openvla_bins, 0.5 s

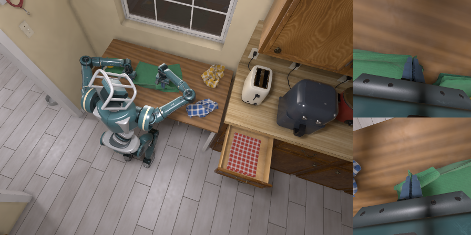R -111 -259 1584, -5 50 87, -94 -31 12, 3. L -406 -325 1698, -6 52 85, -95 -29 12, 4. Base. Camera 2278, 2 -42 -91

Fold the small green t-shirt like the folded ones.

116 163 119 146 133 125 2 122 146 126 149 135 124 3 128 128 128
